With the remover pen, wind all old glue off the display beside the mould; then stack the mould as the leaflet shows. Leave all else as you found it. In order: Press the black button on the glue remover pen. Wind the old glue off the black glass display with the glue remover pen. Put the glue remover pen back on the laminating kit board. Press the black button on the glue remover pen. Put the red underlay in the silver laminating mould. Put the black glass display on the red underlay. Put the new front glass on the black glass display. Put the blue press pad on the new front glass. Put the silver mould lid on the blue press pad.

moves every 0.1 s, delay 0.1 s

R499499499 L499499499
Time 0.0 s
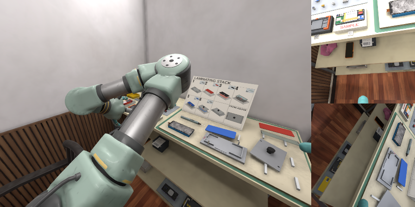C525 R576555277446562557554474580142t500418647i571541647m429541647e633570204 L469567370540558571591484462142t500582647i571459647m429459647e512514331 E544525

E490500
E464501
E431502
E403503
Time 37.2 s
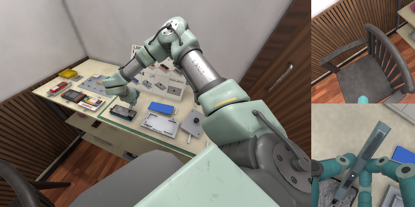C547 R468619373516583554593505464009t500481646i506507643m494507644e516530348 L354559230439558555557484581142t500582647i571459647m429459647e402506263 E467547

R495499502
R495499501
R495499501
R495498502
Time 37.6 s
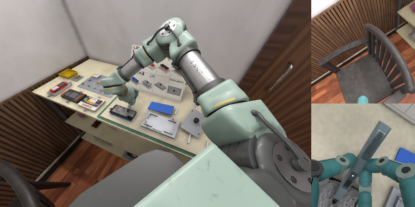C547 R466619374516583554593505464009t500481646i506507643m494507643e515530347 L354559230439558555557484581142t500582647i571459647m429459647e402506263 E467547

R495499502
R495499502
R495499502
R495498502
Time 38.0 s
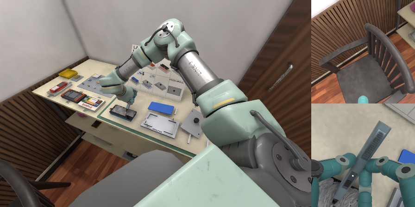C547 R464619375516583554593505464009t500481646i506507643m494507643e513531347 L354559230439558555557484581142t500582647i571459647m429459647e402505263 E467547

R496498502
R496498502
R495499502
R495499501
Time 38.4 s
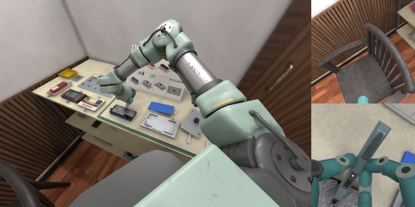C547 R462619376516583554593505464009t500481646i506507643m494507644e512531347 L354559230439558555557484581142t500582647i571459647m429459647e402505263 E467547

R495499501
R495498502
R495498502
R495498502
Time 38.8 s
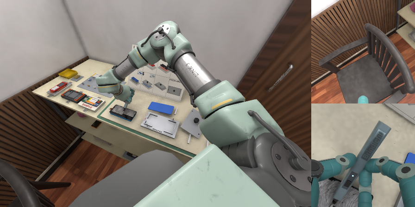C547 R460619376516583554593505464009t500481646i506507643m494507644e510532346 L354559230439558555557484581142t500582647i571459647m429459647e402505263 E467547

R495499502
R495499502
R495499502
R496498502
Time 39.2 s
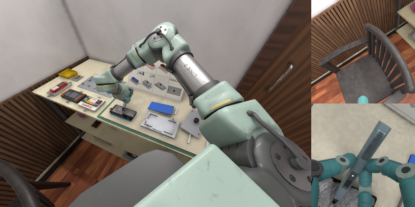C547 R458619377516583554593505464009t500481646i506507643m494507643e509533346 L354559230439558555557484581142t500582647i571459647m429459647e402505263 E467547

R496499502
R496499502
R495499502
R495498502
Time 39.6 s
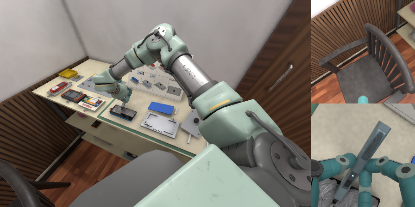C547 R456619378516583554593505464009t500481646i506507643m494507643e507533345 L354559230439558555557484581142t500582647i571459647m429459647e402505263 E467547

R495498502
R495498502
R495498502
R495499501
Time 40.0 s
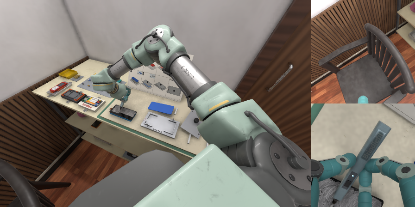C547 R454619379516583554593505464009t500481646i506507643m494507643e506534345 L354559230439558555557484581142t500582647i571459647m429459647e402505263 E467547

R495499502
R496499502
R496498502
R496498502
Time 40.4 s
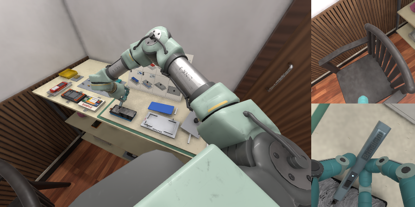C547 R452619380516583554593505464009t500481646i506507643m494507643e504535344 L354559230439558555557484581142t500582647i571459647m429459647e402505263 E467547

R495499501
R495499502
R495499502
R495498502
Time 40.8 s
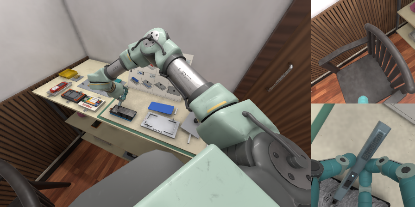C547 R450619381516583554593505464009t500481646i506507643m494507643e502536343 L354559230439558555557484581142t500582647i571459647m429459647e402505263 E467547

R496498502
R496498502
R496499502m507490494
R495499502
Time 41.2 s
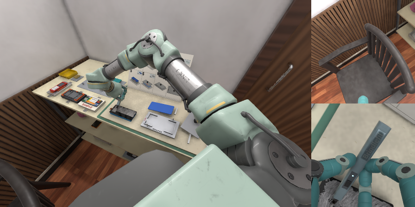C547 R448619382516583554593505464009t500481646i506507643m494507644e501536343 L354559230439558555557484581142t500582647i571459647m429459647e402505263 E467547

R495499502
R495498502
R495498502
R496498502m508492494
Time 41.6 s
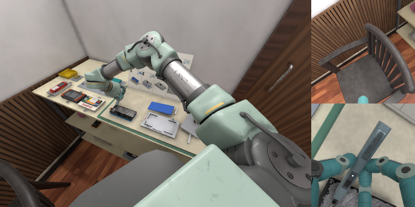C547 R446619383516583554593505464009t500481646i506507643m494507644e499537342 L354559230439558555557484581142t500582647i571459647m429459647e402505263 E467547

R496499502
R496499502
R495499501
R495498502
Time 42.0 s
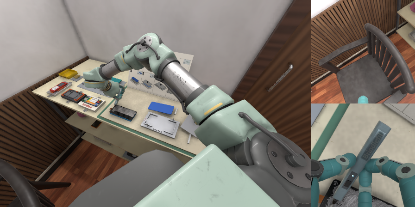C547 R444619383516583554593505464009t500481646i506507643m494507643e497538341 L354559230439558555557484581142t500582647i571459647m429459647e402505263 E467547

R495498502
R496498502
R496499502
R500499506
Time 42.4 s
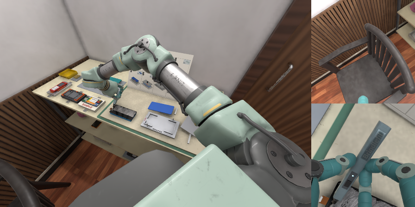C547 R442619384516583554593505464009t500481646i506507643m494507643e496539340 L354559230439558555557484581142t500582647i571459647m429459647e402505263 E467547

R503498509
R505498508
hold
R503499501
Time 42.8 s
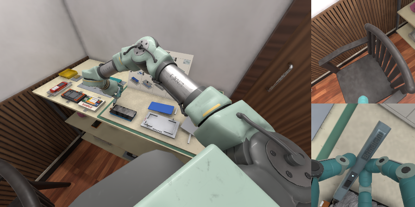C547 R443619387516583554593505464009t500481646i506507643m494507643e496540340 L354559230439558555557484581142t500582647i571459647m429459647e402505263 E467547

R502499500
hold
hold
hold
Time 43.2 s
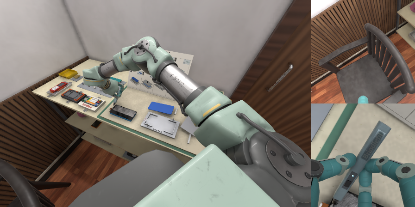C547 R443619387516583554593505464009t500481646i506507643m494507643e496540341 L354559230439558555557484581142t500582647i571459647m429459647e402505263 E467547

hold
hold
hold
hold
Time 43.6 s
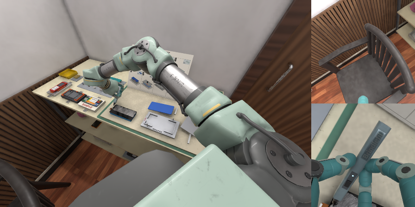C547 R443619387516583554593505464009t500481646i506507643m494507643e496540341 L354559230439558555557484581142t500582647i571459647m429459647e402505263 E467547

hold
hold
R504498498
R505498497
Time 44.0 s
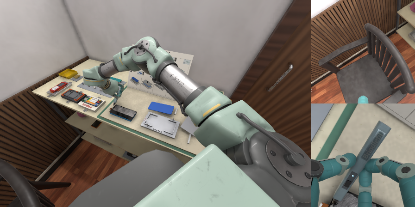C547 R443619387516583554593505464009t500481646i506507643m494507643e496540341 L354559230439558555557484581142t500582647i571459647m429459647e402505263 E467547

R507498497
R508498497
R508498497
R508498497
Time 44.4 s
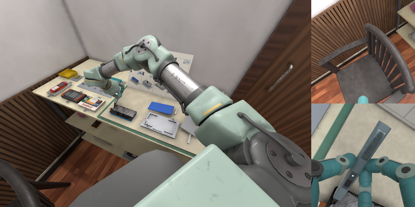C547 R444619386516583554593505464009t500481646i506507643m494507643e498539342 L354559230439558555557484581142t500582647i571459647m429459647e402505263 E467547

R507499497
R507499497
R507499497
R508498497
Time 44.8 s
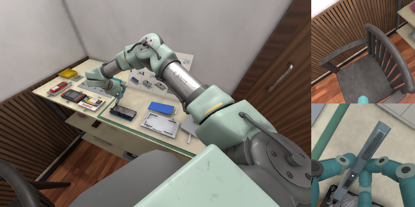C547 R446619385516583554593506464009t500481646i506507643m494507643e500538342 L354559230439558555557484581142t500582647i571459647m429459647e402505263 E467547

R508498497
R508499497
R507499496
R507499496
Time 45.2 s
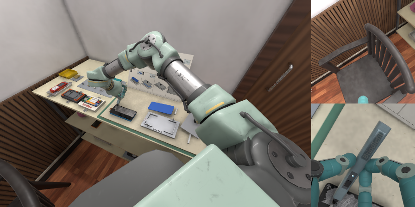C547 R448619385516583554593506464009t500481646i506507643m494507643e501537343 L354559230439558555557484581142t500582647i571459647m429459647e402505263 E467547

R507498496
R508498497
R508498497
R507498497
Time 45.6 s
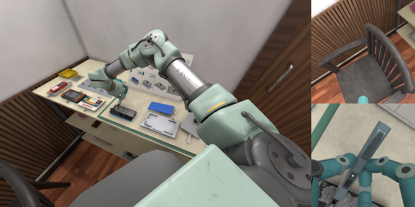C547 R450619384516583554593505464009t500481646i506507643m494507643e503536344 L354559230439558555557484581142t500582647i571459647m429459647e402505263 E467547

R507499497
R507499497
R507499497
R507498497
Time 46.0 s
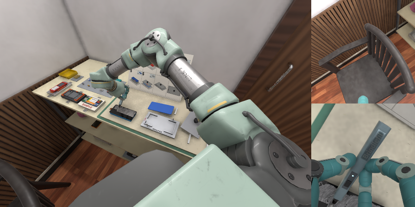C547 R452619383516583554593506464009t500481646i506507643m494507643e505535344 L354559230439558555557484581142t500582647i571459647m429459647e402505263 E467547

R507499496
R508498497
R507499496
R507498497
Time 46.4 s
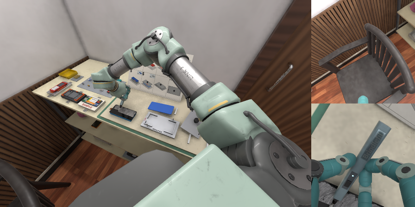C547 R454619382516583554593505464009t500481646i506507643m494507643e507535345 L354559230439558555557484581142t500582647i571459647m429459647e402505263 E467547

R507499497
R507498497
R507498497
R507498497
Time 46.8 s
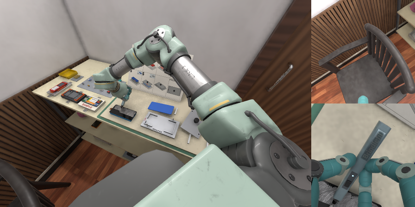C547 R456619381516583554593505464009t500481646i506507643m494507643e508534346 L354559230439558555557484581142t500582647i571459647m429459647e402505263 E467547

R507499496
R507499496
R507499496
R508498497
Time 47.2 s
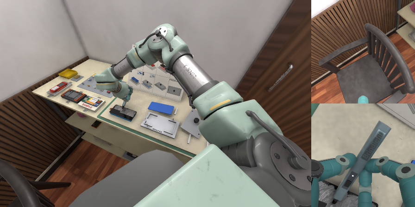C547 R458619380516583554593506464009t500481646i506507643m494507643e510533346 L354559230439558555557484581142t500582647i571459647m429459647e402505263 E467547

R508499497
R508498497
R507499497
R507498497
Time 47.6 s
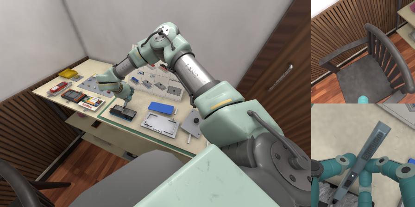C547 R460619379516583554593505464009t500481646i506507643m494507643e511532347 L354559230439558555557484581142t500582647i571459647m429459647e402505263 E467547

R507499497
R507499496
R507499496
R507498497
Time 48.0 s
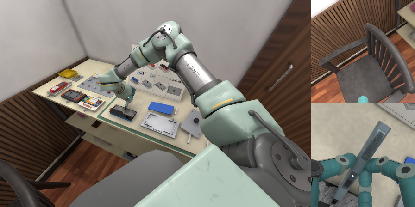C547 R462619379516583554593505464009t500481646i506507643m494507643e513532347 L354559230439558555557484581142t500582647i571459647m429459647e402505263 E467547

R507498497
R507498497
R507498497
R507499496
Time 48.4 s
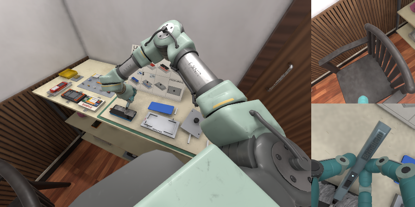C547 R464619378516583554593506464009t500481646i506507643m494507643e514531348 L354559230439558555557484581142t500582647i571459647m429459647e402505263 E467547

R507499496
R507499496
R507498497
R507498497
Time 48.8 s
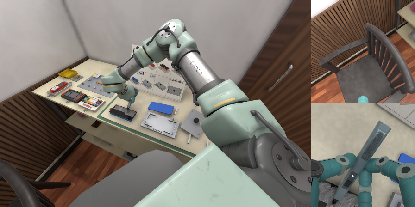C547 R466619377516583554593505464009t500481646i506507643m494507643e516531348 L354559230439558555557484581142t500582647i571459647m429459647e402505263 E467547

R507499497
R507499497
R507499496
R507498496
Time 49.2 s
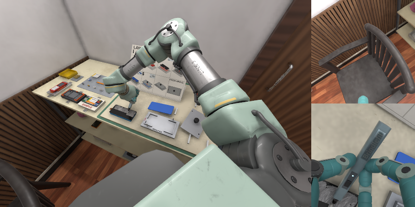C547 R468619376516583554593506464009t500481646i506507643m494507643e517530348 L354559230439558555557484581142t500582647i571459647m429459647e402505263 E467547

R507498497
R507498497
R507499497
R507499497
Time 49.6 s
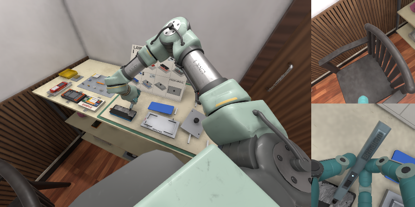C547 R470619375516583554593505464009t500481646i506507643m494507643e519530349 L354559230439558555557484581142t500582647i571459647m429459647e402506263 E467547

R507499497m508491494
R507498497
R507498496
R507498496
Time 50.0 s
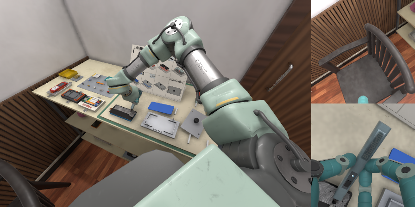C547 R472619374516583554593506464009t500481646i506507643m494507643e520529349 L354559230439558555557484581142t500582647i571459647m429459647e402506263 E467547

R507499496
R507499496
R507499497
R507499497
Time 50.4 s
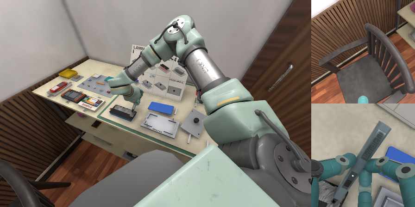C547 R474619373516583554593506464009t500481646i506507643m494507643e522529349 L354559230439558555557484581142t500582647i571459647m429459647e402506263 E467547

R507499497
R507499497
R507498497
R507498497
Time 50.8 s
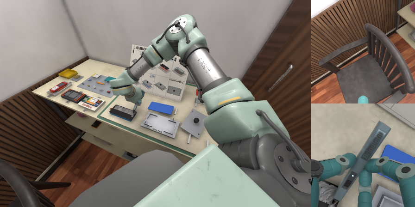C547 R476619373516583554593505464009t500481646i506507643m494507643e523528350 L354559230439558555557484581142t500582647i571459647m429459647e402506263 E467547

R507498502
R507499507
R505499508
hold
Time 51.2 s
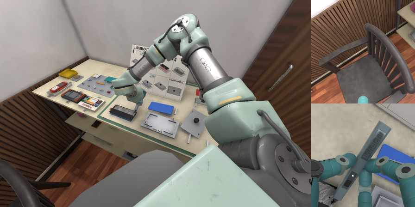C547 R478619374516583554593506464009t500481646i506507643m494507643e525528350 L354559230439558555557484581142t500582647i571459647m429459647e401506263 E467547

hold
R501498499
hold
hold
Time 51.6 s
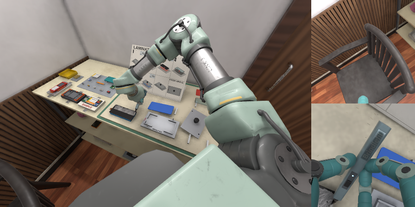C547 R478619375516583554593505464009t500481646i506507643m494507643e526528350 L354559230439558555557484581142t500582647i571459647m429459647e401506263 E467547

hold
hold
hold
hold
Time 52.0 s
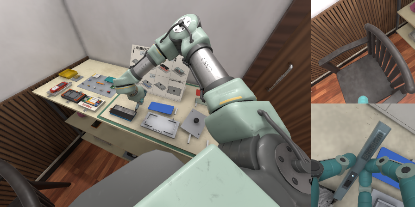C547 R478619375516583554593505464009t500481646i506507643m494507643e526528350 L354559230439558555557484581142t500582647i571459647m429459647e401506263 E467547

hold
hold
hold
hold
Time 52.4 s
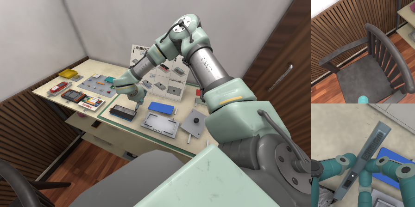C547 R478619375516583554593505464009t500481646i506507643m494507644e526528350 L354559230439558555557484581142t500582647i571459647m429459647e402506263 E467547

hold
R499499500
R497499501
R496499501
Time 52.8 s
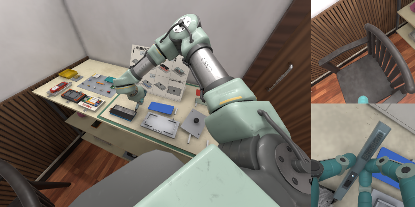C547 R478619375516583554593505464009t500481646i506507643m494507643e525528350 L354559230439558555557484581142t500582647i571459647m429459647e401506263 E467547

R495499502
R495498502
R495498502
R495498501
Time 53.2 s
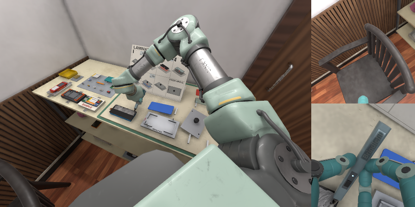C547 R476619376516583554593505464009t500481646i506507643m494507643e524529350 L354559230439558555557484581142t500582647i571459647m429459647e402506263 E467547

R495499502
R495499502
R495499502
R495499501
